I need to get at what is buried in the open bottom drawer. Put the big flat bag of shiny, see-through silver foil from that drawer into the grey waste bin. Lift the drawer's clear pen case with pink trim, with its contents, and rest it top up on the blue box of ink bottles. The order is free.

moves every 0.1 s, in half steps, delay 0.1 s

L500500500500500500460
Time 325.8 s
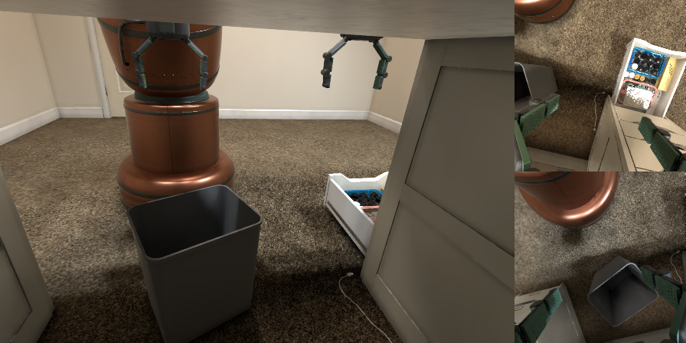C524 R449525435500600500599500517138e374469393 L568519441500600500598500517138e577442530

R485500500 L511510504500500500460
R463502501 L526528508497500499460
R430504500 L547556517496500500460
R402508500 L564578522493500499460
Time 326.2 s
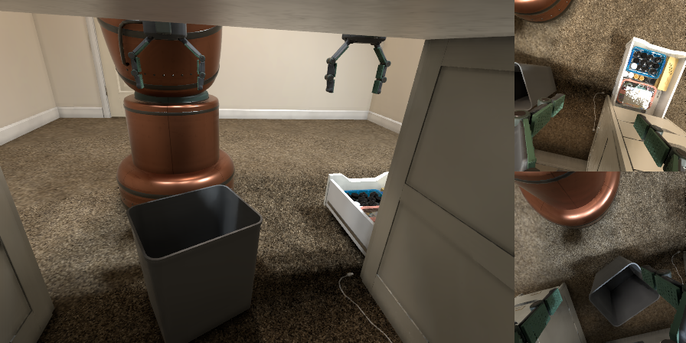C524 R447525435500600500598500517138e372469393 L570521441500600500598500517125e577443530

R379512499 L579594526493500499460
R370518498 L585602528492500497460
R370526498 L587604529492500497460
R374538496 L587606529492500497466
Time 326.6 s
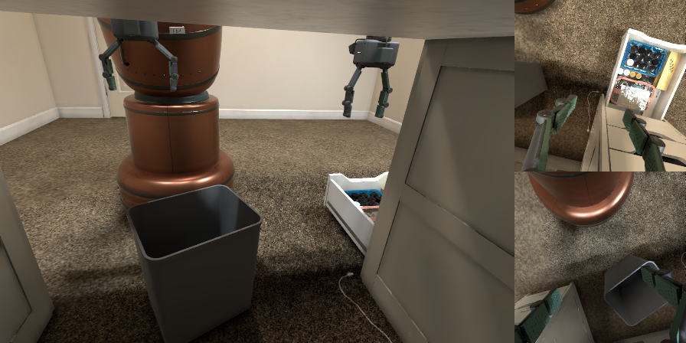C524 R427527434501600500598499517138e353469393 L583537446500600496599501517085e575449535

R380552496 L587604529492500497500
R386566493 L587604529492500497500
R394578492 L587604529492500497500
R402586491 L589604529491500495500
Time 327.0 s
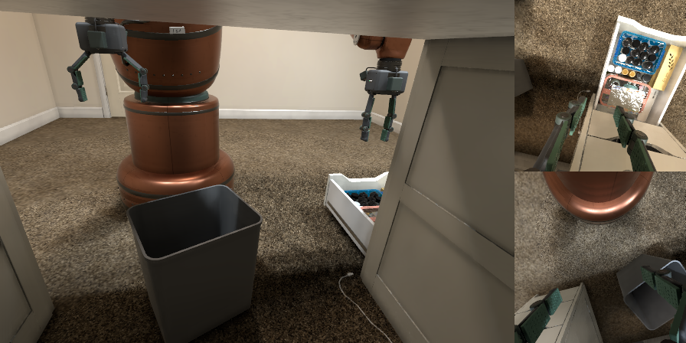C524 R407536434500600500598500517138e329468400 L598555451500600492599501517055e574457537

R408592490 L589604529489500496500
R413594490 L589604529
R423584490 L587604529492498497500
R438568492 L586604528492498497500
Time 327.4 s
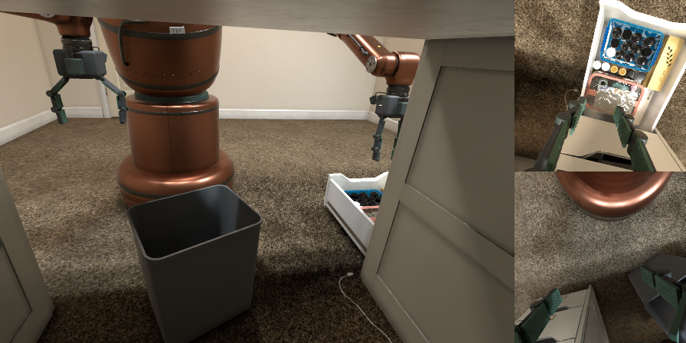C524 R392551432500600500598500517138e310468411 L612572456501599488599501517055e572468536

R459544496 L577592525492498497500
R478524499 L563574520494500496500
L541548513
L523524507498500496500
